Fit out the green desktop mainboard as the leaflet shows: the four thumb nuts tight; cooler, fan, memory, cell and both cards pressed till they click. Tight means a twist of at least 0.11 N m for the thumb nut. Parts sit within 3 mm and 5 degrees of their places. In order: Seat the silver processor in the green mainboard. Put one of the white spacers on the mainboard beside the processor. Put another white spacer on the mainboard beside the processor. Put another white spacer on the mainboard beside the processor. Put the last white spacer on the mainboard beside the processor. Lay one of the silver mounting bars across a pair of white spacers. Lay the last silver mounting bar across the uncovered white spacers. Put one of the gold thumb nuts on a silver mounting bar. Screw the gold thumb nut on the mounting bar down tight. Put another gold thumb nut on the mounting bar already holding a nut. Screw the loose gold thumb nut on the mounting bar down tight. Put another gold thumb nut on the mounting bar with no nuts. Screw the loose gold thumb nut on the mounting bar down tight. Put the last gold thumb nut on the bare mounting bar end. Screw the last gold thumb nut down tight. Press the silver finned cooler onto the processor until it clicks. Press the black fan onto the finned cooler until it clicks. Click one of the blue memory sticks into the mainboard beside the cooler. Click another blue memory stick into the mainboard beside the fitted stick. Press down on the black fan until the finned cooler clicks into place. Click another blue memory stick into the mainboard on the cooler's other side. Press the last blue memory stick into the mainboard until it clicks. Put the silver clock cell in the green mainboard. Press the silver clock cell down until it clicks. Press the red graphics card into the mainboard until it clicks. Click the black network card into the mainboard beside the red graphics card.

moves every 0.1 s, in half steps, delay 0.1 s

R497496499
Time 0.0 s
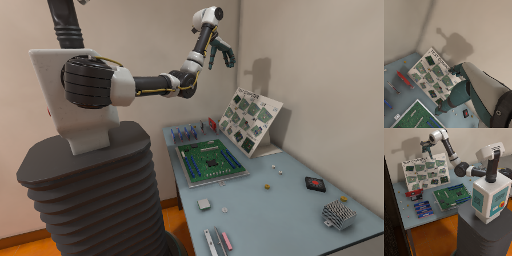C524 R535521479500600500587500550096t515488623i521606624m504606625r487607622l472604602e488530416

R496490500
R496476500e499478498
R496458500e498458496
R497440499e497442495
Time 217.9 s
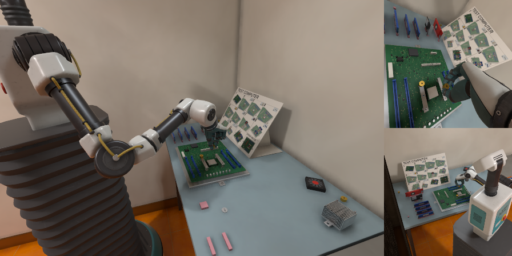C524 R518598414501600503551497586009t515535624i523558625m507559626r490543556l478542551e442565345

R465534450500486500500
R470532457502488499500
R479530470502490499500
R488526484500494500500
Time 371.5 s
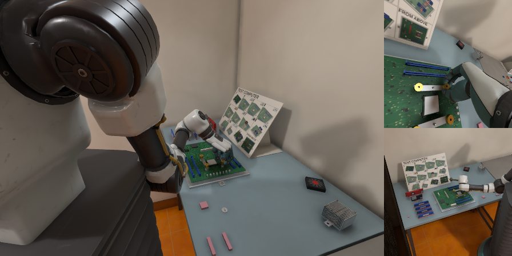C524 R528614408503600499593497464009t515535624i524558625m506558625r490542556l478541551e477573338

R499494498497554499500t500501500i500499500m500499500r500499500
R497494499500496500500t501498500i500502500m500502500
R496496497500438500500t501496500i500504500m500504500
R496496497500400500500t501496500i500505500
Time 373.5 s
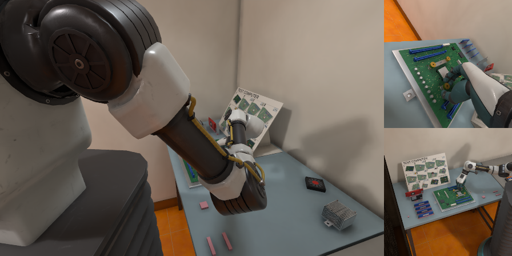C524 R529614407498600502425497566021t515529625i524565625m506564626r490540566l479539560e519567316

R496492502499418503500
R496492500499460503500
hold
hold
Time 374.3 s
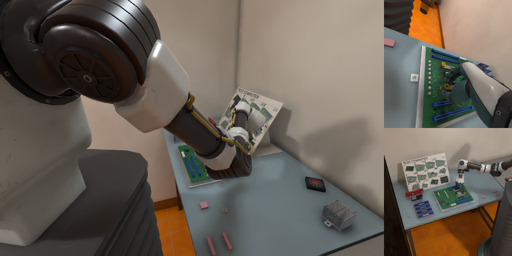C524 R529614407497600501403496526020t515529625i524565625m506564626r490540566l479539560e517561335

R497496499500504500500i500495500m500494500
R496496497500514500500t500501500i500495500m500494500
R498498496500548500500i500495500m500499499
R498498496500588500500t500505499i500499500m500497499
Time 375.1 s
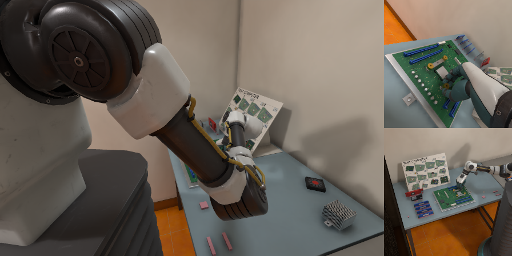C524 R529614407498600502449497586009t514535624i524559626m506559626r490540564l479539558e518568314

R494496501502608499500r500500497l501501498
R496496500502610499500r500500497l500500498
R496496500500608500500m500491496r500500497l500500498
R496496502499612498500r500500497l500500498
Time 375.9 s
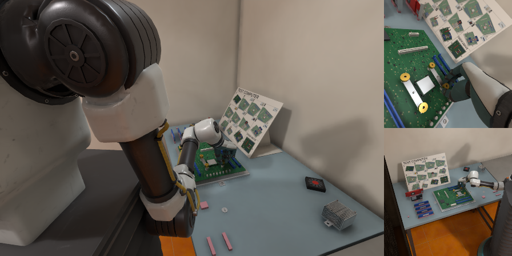C524 R528614407501600503581497559008t515535624i524559625m506558626r491540558l479540552e484580314

R496496502497620499500r499501499l500501499
R497496504497620499500
R497496504497620499500
R499494503497620499500r500502499
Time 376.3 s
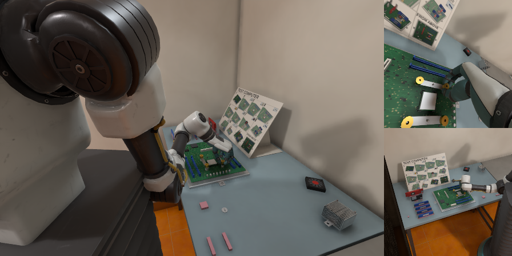C524 R528614407502600500599498483008t515535624i524558625m506558626r490541557l478541551e477575332

R498494501497598499500t501508497i499496498m500495498r500501500
R498494501497554499500t500501500i500499500m500499500r500499500
R497496499499498498500t500498500i500502500m500502500
R497496499500440500500t501496500i500504500m500504500
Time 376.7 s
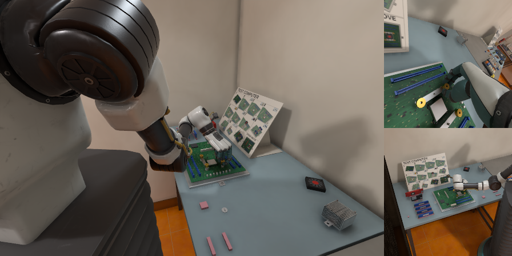C524 R528614408502600498576497436011t514533625i524559625m506559626r490541557l478541551e480565349

R496496497500400500500t501495500i500507500m500507499r500500502l500499501
R496496497500384500500m500506499r500498503l500499504
R497496495502382499500t500498500i500502500m500503499r500499506l500499503
R498498496502382499500m501500500r500500504l501499505
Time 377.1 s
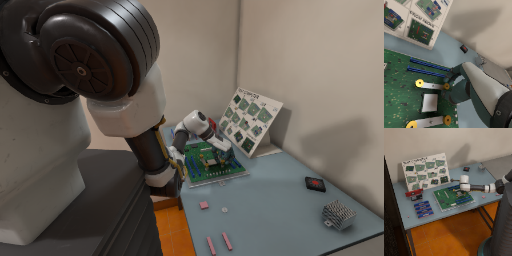C524 R528614408503600500600497494022t515529625i524566625m506566625r490540559l478540554e477574336

R500496496502382499500m500499500r500500502l501499504
R499496498502382499500r500500502l501499504
R499496498502384499500r500500502l500500502
R500498500502388499500r500500502
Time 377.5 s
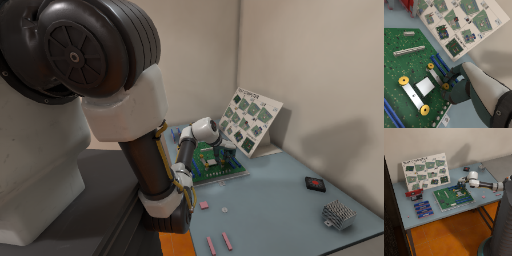C524 R528614407502600502574497568022t515529625i524565625m506565625r490540563l479539559e482580316

R500498500501392502500r500500502
R500498500501392502500
R497498499501392502500
R499498498501390502500
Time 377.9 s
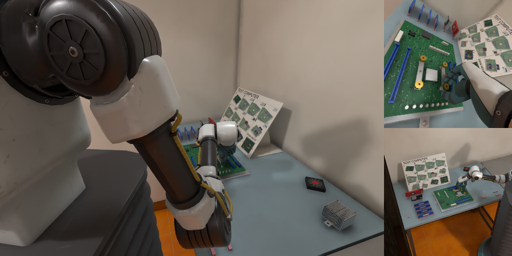C524 R528614407501600503509496600022t515529625i524565625m506565625r490540565l479539559e500578307

R500496500499390503500
R501494502499388503500
R499496503499388503500
R501496502499384503500
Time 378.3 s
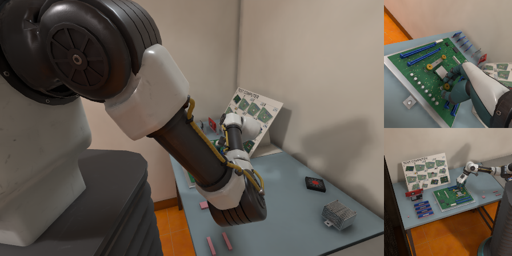C524 R528614407499600503439497579022t515529625i524565625m506565625r490540566l479539559e517569312

R498496501499386503500
R496492502499418503500
R496492500499458503500
hold
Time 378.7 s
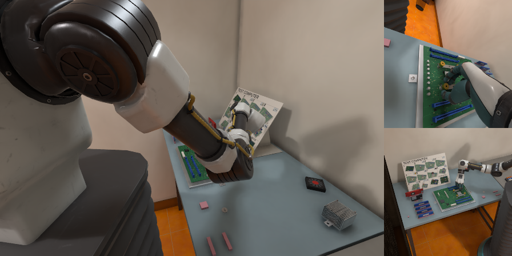C524 R528614408497600502404497527022t515529625i524565625m506565625r490540566l479539559e517562333

hold
R498496496
hold
hold
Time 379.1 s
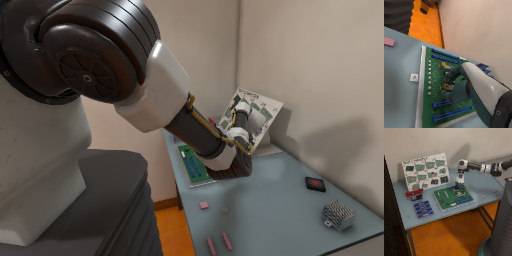C524 R528614407496600502403496526022t515529625i524565625m506565625r490540566l479539559e517561334

hold
R496496497
R496496497
hold
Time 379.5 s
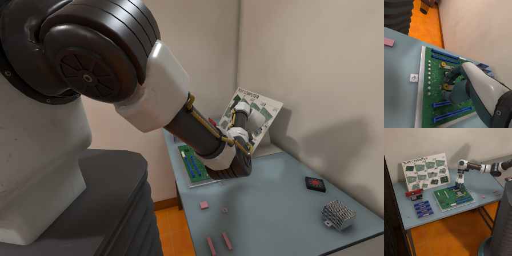C524 R528614407496600501403496526022t515529625i524565625m506565625r490540566l479539559e517561335

hold
Rt500506500i500495500m500495500
R497496499500502500500
R497496499500504500500i500495500m500495500
R497496499500514500500t500500499i500495500m500495500
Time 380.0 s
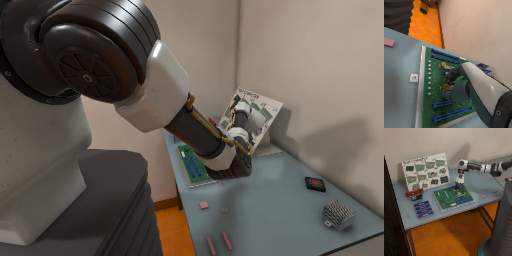C524 R528614407496600501404496526015t515531625i524561625m506561625r490540566l479539559e517561334

R498496496500548500500i500495500m500495500
R498498496500588500500t500502500i500499500m500499500
R497498495500610500500t501510498i499498499m500499499r500501500
R497496495500612500500t501514496i498495497m500495497r500501498l500500497
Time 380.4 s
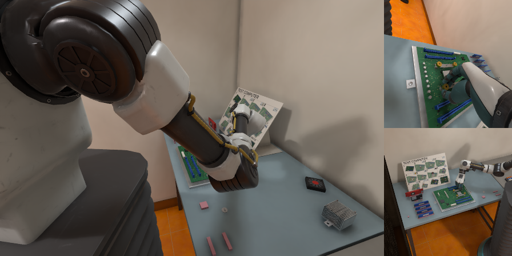C524 R528614408497600502416497553012t515531624i524558626m506558626r490540566l479539559e519565324

R496496497500612500500t502516495i498492497m499492496r500500497l501500497
R496496500502610499500m499491495r500500497
R496496500502608499500r500500497l501501498
R496494500501608497500r500500497l501501498
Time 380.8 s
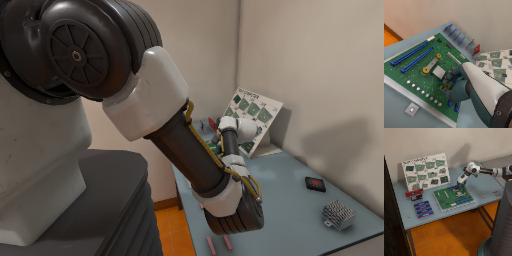C524 R528614407498600503474497596008t514535624i524558625m506559625r490540563l479539556e513572307

R496494500499610498500r500500497l500500498
R496496502499612498500m500492497r500500497l500500498
R496496502499614498500
R496494502499616498500r500501498l500501498
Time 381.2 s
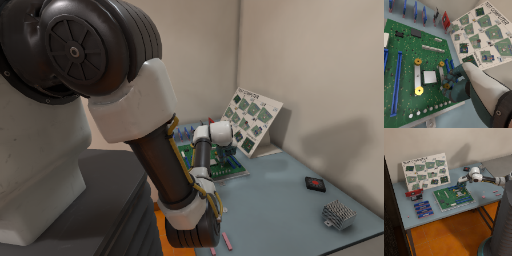C524 R528614407500600503545497589008t514535624i524558625m506559625r490540559l479540554e493579309

R497494499499618498500
R498496501498620496500
R498496501496620497500m500492496r499501499l500501499
R496494502497620499500
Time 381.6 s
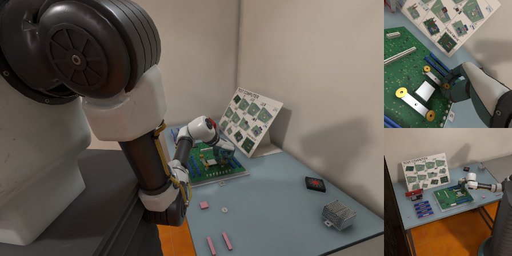C524 R528614407502600502595498532008t515535624i524558625m506558625r490541558l479541552e478579323

R498494501497618499500
R498494501497618499500r500501499
R497494499497598499500t501508498i499496498m500496498
Rt500501500i500499500m500499500r500499500
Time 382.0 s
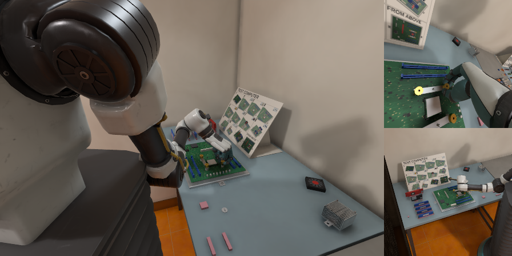C524 R528614408503600499589497454008t515535624i524558625m506558625r490542557l478542551e478569343

R496494497500496500500t500498500i500502500m500502500r500499501
R496496497501438502500t501496500i500504500m500504500
R496496497501400502500t501496500i500505500m500504500
R498496496500384500500t500497500m500503500
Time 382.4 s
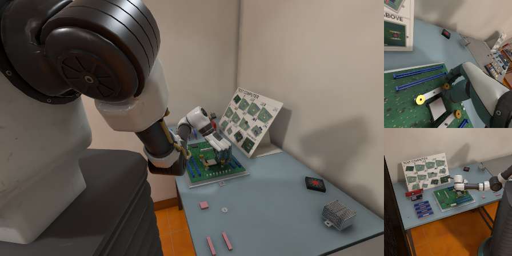C524 R528614408502600498585497448014t515532624i524560626m506561626r490541557l478542551e479568345

R498496496501382497500i500503500l500500501
R498498496502382499500r500499504l500499501
R499498498502380499500l501498505
R499498498502380499500l500499503
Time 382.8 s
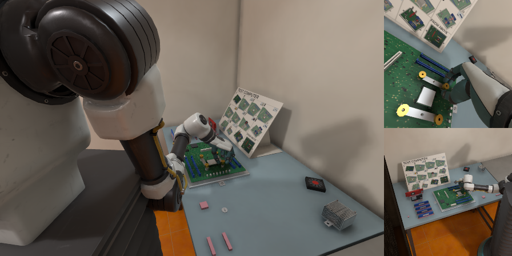C524 R528614407503600500597497523020t515530624i524565625m506564626r490541558l478541552e477578326

R499498498502384499500r500500502l501498503
R499496498503386501500r500500502l501498503
R500496500503390501500r500500502
R500496500501390502500r500500502l500500502
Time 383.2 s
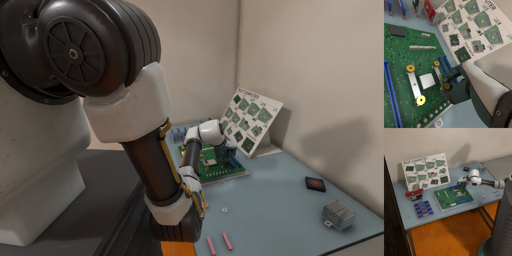C524 R528614407502600502553497585020t515530624i524565625m506564626r490540562l479539556e489580310

R500498500501392502500r500500502
R500496500499392503500r500500502l500501501
R500496500499388503500r500500502l500501501
R499494503500388504500
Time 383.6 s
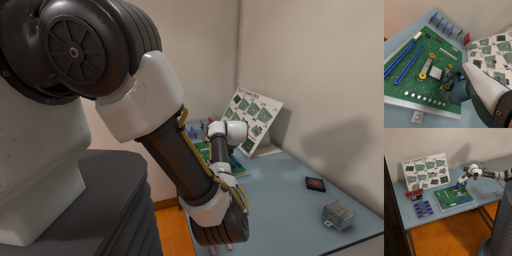C524 R528614407501600503482497598020t515530624i524565625m506564626r490540565l479539559e510574307

R501496502500388504500
R501496502502386504500
R499494503501386502500
R496494502499416503500
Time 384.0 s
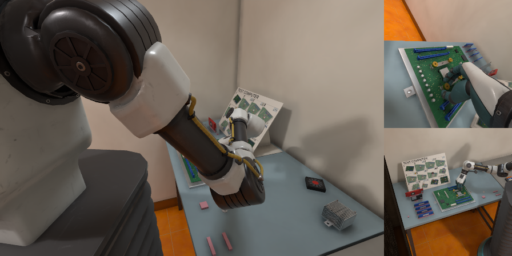C524 R529614407498600502419497559020t515530624i524565625m506564625r490540566l479539559e519566322

R496492500m500501500
R497494495498490501500
hold
R498496496
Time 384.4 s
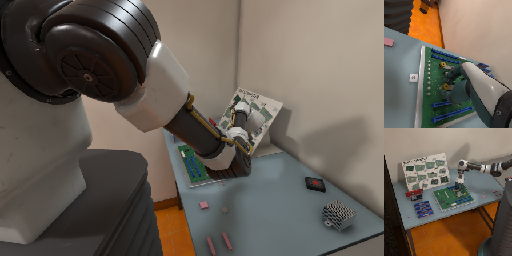C524 R528614408497600501403496526020t515530624i524565625m506565625r490540566l479539559e517561334

Rt500505500i500495500m500495500
hold
R498496501500502500500i500494500m500495500
R497496499500506500500t500499500i500494500m500495500
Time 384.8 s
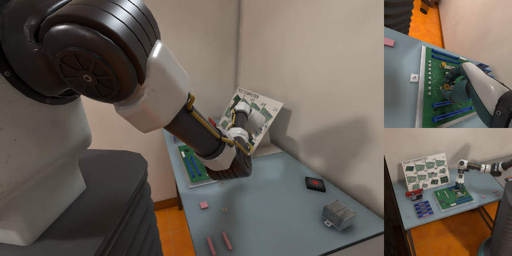C524 R528614407497600501403496526015t515532625i524561626m506561625r490540566l479539559e517561334

R497496499500524500500i499494500m500495500
R498498496500562500500t500505499i499498499m500499499
R500498496500596500500t501513497i499498498m500498498r500500498l500500499
R499498494500612500500t501518495i499495497m500495497r500500497l501500497
